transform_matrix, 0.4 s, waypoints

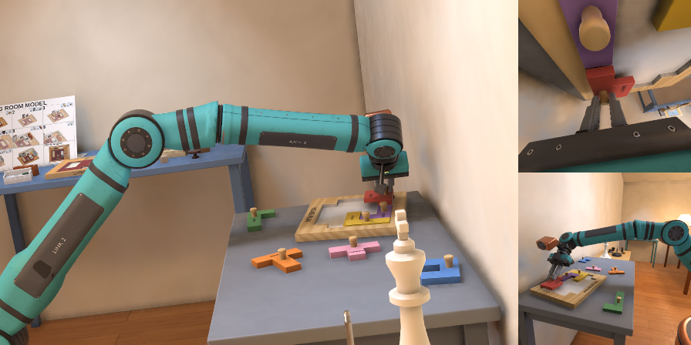R 1016 252 60, 2 71 -70, -100 3 0, 17. Camera 838 -1737 551, -6 98 -20, 99 3 -14
matrix: -0.020 -1.000 0.020 1.016 -0.702 0.028 0.712 0.252 -0.712 0.000 -0.702 0.060; gripper: 0.017

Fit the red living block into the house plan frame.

matrix: -0.023 -0.999 0.022 1.016 -0.700 0.032 0.713 0.252 -0.714 0.001 -0.700 0.046; gripper: 0.000
